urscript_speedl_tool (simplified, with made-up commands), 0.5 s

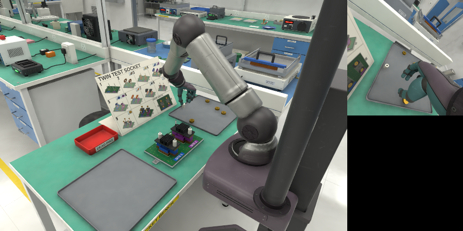R 70 586 1088, 1 100 0, 76 -1 65, 30, tips 15 24 124, 24 69 125, 6 69 125, -10 40 66, -22 39 60. Base. Camera 680, 1 53 85, 100 -1 0

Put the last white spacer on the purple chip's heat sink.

speedl(in_tool([0.106, 0.082, 0.049, 0.03, -0.01, 0.10]), a=5)
rq_move(175)
set_thumb([0.000, 0.000, 0.000])
set_index([0.000, 0.000, 0.000])
set_middle([0.000, 0.000, 0.000])
set_ring([0.000, 0.000, 0.000])
set_little([0.000, 0.000, 0.000])
set_base([0.000, 0.000, 0.000])
